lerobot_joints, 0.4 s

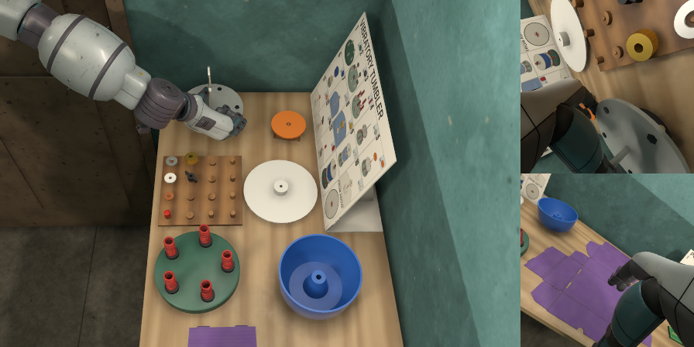R joints 54 42 -37 137 30 -104 55, 563 -149 207, 0 -1 -100, 100 0 0, 119, tips 21 -14 152, 30 130 154, 6 130 154. L joints 95 67 -102 91 23 -47 -4, 773 622 71, 30 84 -45, -75 50 44, 66, tips 21 2 153, 21 -116 154, 9 -54 93. Torso joints 495. Base. Camera 756 -258 1098, 7 55 -83, 100 -8 3
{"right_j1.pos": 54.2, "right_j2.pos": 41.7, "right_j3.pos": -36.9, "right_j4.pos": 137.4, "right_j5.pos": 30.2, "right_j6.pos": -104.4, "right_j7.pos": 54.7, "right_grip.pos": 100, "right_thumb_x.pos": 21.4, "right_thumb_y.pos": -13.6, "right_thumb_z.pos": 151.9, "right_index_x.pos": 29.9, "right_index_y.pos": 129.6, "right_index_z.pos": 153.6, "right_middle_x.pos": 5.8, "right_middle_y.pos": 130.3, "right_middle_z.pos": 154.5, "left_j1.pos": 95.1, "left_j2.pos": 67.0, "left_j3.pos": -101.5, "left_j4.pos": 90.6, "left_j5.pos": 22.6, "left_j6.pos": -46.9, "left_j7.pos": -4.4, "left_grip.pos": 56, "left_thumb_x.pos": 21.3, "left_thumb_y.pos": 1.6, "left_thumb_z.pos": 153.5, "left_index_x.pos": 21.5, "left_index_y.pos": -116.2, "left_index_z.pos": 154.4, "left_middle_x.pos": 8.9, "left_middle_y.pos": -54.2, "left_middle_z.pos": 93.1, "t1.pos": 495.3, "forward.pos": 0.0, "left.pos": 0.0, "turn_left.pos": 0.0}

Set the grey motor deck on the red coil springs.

{"right_j1.pos": 54.2, "right_j2.pos": 41.7, "right_j3.pos": -36.9, "right_j4.pos": 137.3, "right_j5.pos": 30.2, "right_j6.pos": -104.4, "right_j7.pos": 54.7, "right_grip.pos": 100, "right_thumb_x.pos": 21.2, "right_thumb_y.pos": -13.5, "right_thumb_z.pos": 151.9, "right_index_x.pos": 30.0, "right_index_y.pos": 129.5, "right_index_z.pos": 153.6, "right_middle_x.pos": 5.7, "right_middle_y.pos": 130.2, "right_middle_z.pos": 154.5, "left_j1.pos": 95.1, "left_j2.pos": 67.0, "left_j3.pos": -101.5, "left_j4.pos": 90.6, "left_j5.pos": 22.6, "left_j6.pos": -46.9, "left_j7.pos": -4.4, "left_grip.pos": 37, "left_thumb_x.pos": 21.5, "left_thumb_y.pos": -18.0, "left_thumb_z.pos": 154.0, "left_index_x.pos": 22.4, "left_index_y.pos": -95.5, "left_index_z.pos": 155.0, "left_middle_x.pos": 8.9, "left_middle_y.pos": -54.2, "left_middle_z.pos": 90.1, "t1.pos": 495.3, "forward.pos": 0.0, "left.pos": 0.1, "turn_left.pos": 0.0}
